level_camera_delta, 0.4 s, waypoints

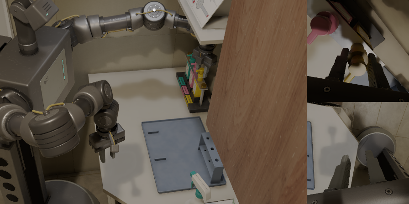R -93 1052 875, 0 100 0, -83 0 -56, 28. L 299 1138 1481, 0 100 0, 71 0 -70, 32. Base. Camera 1327, 4 67 74, 100 -6 0

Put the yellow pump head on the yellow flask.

R500500500500500500500 L500512500500500500468 B500500500
